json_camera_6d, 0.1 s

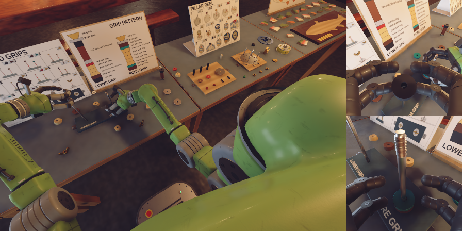R -324 -62 756, -86 15 49, 16 -84 52, 49, tips 18 -33 133, 18 32 133, -18 33 133, -18 -33 133. L -439 -91 592, 28 -42 86, 95 27 -17, 14, tips 18 15 128, 18 -15 127, -18 -24 130, -18 24 131. Base. Camera 1458, 0 -53 -85
{"right": {"position": [-0.324, -0.062, 0.756], "rotation": [-0.490, -0.527, -0.694, 0.160, -0.837, 0.523], "gripper": 0.049, "thumb": [0.018, -0.033, 0.133], "index": [0.018, 0.032, 0.133], "middle": [-0.018, 0.033, 0.133], "ring": [-0.018, -0.033, 0.133]}, "left": {"position": [-0.439, -0.091, 0.592], "rotation": [0.161, -0.864, -0.478, 0.946, 0.273, -0.174], "gripper": 0.014, "thumb": [0.018, 0.015, 0.128], "index": [0.018, -0.015, 0.127], "middle": [-0.018, -0.024, 0.130], "ring": [-0.018, 0.024, 0.131]}, "base": [0.000, 0.000, 0.000]}

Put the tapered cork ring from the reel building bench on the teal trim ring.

{"right": {"position": [-0.296, -0.067, 0.752], "rotation": [-0.488, -0.537, -0.688, 0.183, -0.833, 0.521], "gripper": 0.052, "thumb": [0.018, -0.034, 0.133], "index": [0.018, 0.034, 0.133], "middle": [-0.018, 0.035, 0.134], "ring": [-0.018, -0.035, 0.134]}, "left": {"position": [-0.439, -0.086, 0.601], "rotation": [0.161, -0.864, -0.477, 0.946, 0.272, -0.174], "gripper": 0.014, "thumb": [0.018, 0.016, 0.128], "index": [0.018, -0.016, 0.128], "middle": [-0.018, -0.015, 0.127], "ring": [-0.018, 0.015, 0.127]}, "base": [0.000, 0.000, 0.000]}
